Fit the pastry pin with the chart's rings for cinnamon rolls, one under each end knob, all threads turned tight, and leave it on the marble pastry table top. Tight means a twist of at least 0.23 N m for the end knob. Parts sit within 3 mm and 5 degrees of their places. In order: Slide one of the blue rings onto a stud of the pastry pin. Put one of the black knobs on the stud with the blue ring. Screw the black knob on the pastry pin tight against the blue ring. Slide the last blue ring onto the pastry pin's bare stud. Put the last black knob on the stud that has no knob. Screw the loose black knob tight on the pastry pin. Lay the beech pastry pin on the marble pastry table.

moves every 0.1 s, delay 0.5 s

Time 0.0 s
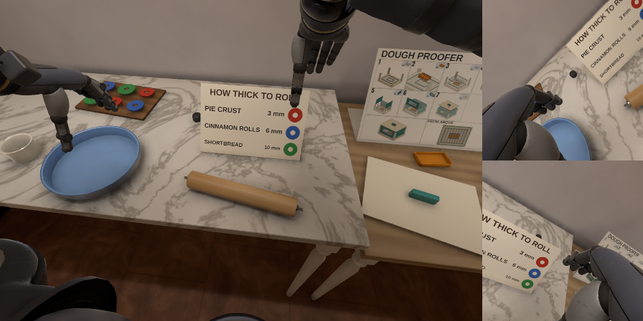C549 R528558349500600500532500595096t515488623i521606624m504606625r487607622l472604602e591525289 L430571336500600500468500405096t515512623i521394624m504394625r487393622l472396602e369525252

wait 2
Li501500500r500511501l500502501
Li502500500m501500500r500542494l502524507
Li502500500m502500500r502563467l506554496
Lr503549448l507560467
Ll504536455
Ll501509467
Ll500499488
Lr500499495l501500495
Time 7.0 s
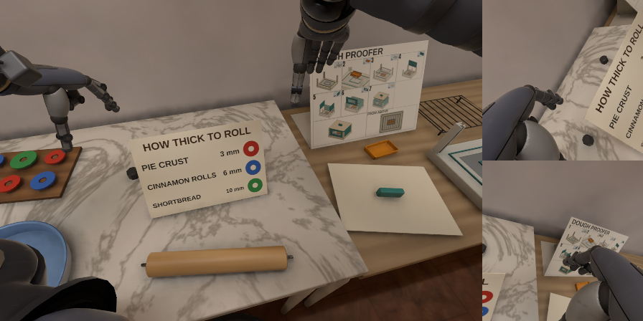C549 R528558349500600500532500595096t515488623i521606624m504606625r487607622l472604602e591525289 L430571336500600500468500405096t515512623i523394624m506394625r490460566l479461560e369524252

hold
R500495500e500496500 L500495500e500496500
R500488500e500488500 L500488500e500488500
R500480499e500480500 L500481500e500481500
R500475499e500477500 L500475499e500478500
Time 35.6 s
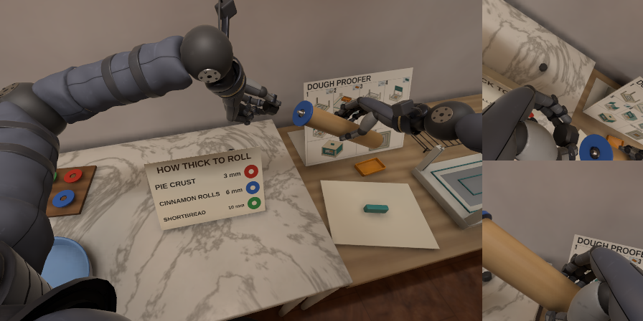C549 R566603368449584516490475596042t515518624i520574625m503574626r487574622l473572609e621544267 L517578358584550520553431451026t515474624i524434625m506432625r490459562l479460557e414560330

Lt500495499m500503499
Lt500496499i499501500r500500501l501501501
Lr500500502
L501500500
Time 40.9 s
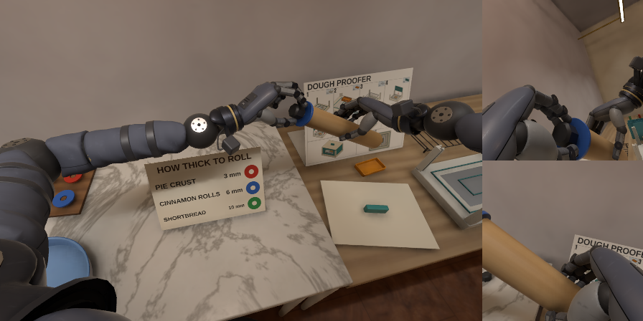C549 R566603368449585516490475596042t515518624i521574625m504574625r488575622l473572609e621544267 L531583360586548519469577444031t515477625i524432626m507429625r490458557l478459552e405577321

L500499499454474490500t500493500i499505500m500505500r500501505l500501504e530495515
L500499499461478492500t500494500l501501503
L500499499472484494500t500494500i500505500m500505500
L500499500485492497500t500499500
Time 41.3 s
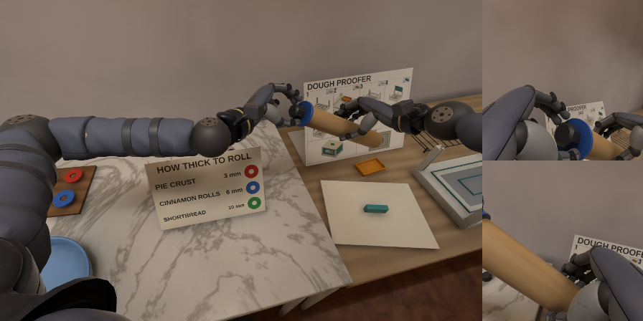C549 R566603368449585516490475596042t515518624i521574625m504574625r488575622l473572609e621544267 L531583360586548519502534406041t515481625i524425625m507425625r490459561l479460556e409572325

L500499500498499499500t500490497i500505499m500505498r499500499l500500499
L499499500512506502500t501480495i499509498m499509497r500500497l500500497
L499500499524513505500t502476492i498511497m499511496r500500497l501500497e485500494
L499499499536521509500t502478493r500500497
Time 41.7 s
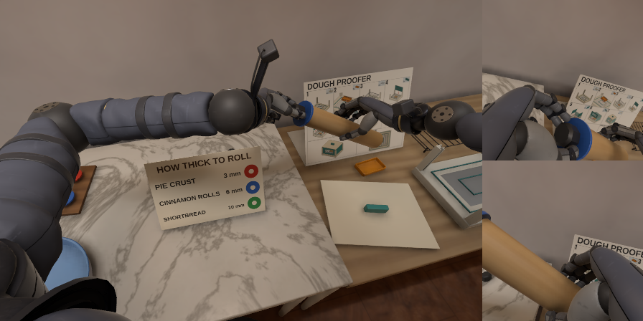C549 R566603368449585516490475596042t515518624i521574625m504574625r488575622l473572609e621544267 L531583360585548519535473410032t515476625i523430625m507429625r491460566l479461560e420570331

Rt500543484r501493498 L499499499546526511500t501480493m500511496r500500497l501499497
L499500499551528511500t500482495r500500497e470505484
L499500499551528511500t500483495i499509498m500510497r500500497l500500498
L499500498547527510500t500484495m500509497r500499497l500500498
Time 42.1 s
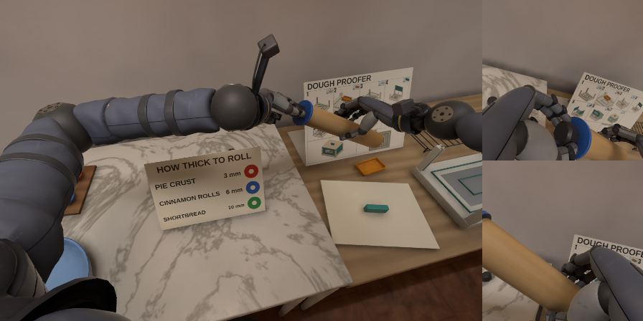C549 R566603368449585516490475596042t515518624i521574625m504574625r488575622l473572609e621544267 L531583360586548519534476409025t516473624i524433625m506432625r490460564l479461558e421571331

L499500498543525509500t499485496i500507498m500508497l500500498e487525482
L499501498537521508500t499487497m500507498l500499498
L499502499530517507500t499488497i499506499r499499499
L500501500525514506500i499505499m500506498r499499499l500499499
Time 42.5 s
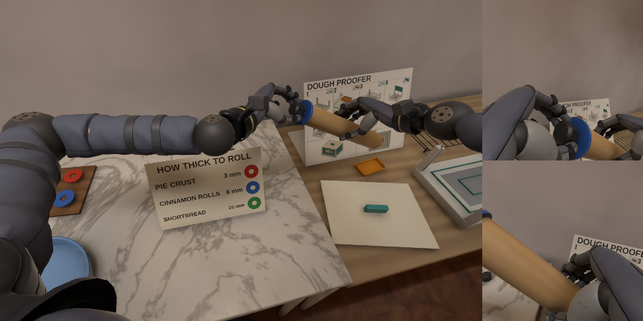C549 R566603368449585516490475596041t515518624i521574625m504574625r488574621l473572609e622544267 L531583360585548519491551414025t516472624i523433625m506432625r490460560l479460554e408572325

L499501501524513506500t499488497l500499499e522552478
L498501501527515506500t499490498i500504499r500499499
L499500500535520507500m500505499
L500500500542523509500r500498499
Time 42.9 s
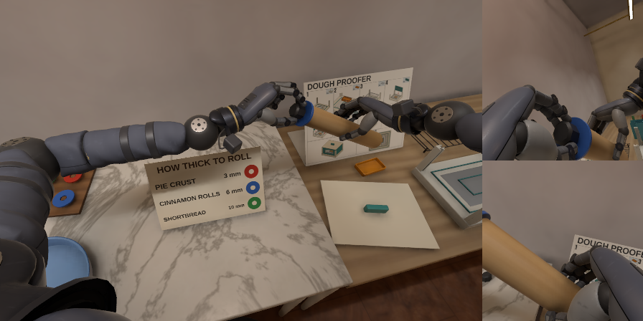C549 R566603368449584516490475596042t515518624i521574625m504574625r488575621l473572609e621544267 L531583360586548519464582455025t516473624i524433625m506432625r491459558l479460552e405580319

L500499500547527510500t499491497i499503499
L500499500550529512500t498492498
L500498500551529512500m500505498
L500498500551529512500t499490498i499505499m500506498
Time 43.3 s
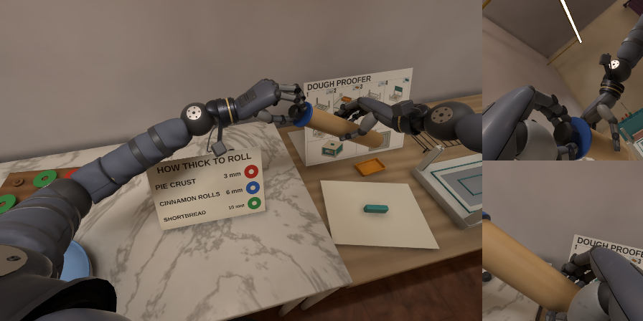C549 R566603368449585516490475596042t515518624i521574625m504574625r488575621l473572609e622544267 L531584360585549519451587498026t515473624i524433625m506432625r490458556l478459551e413600311

L500498500551529513500t499488497
L500498500552529513500t500487497
L500498500552529513500
L500498500551529513500t499488497
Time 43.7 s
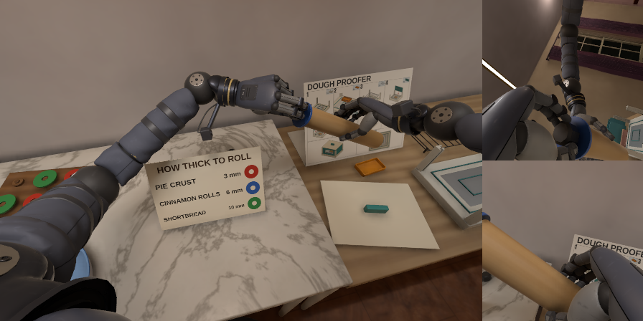C549 R567604368449585516490475596042t515518624i521574625m504574625r488574621l473572609e621544267 L531584360586548519457547577026t515473624i524433625m506432625r490457556l478459551e427596321

L500498500551529512500
L500498499551529512500t499490498
L500499499551529512500
L500499499550528512500
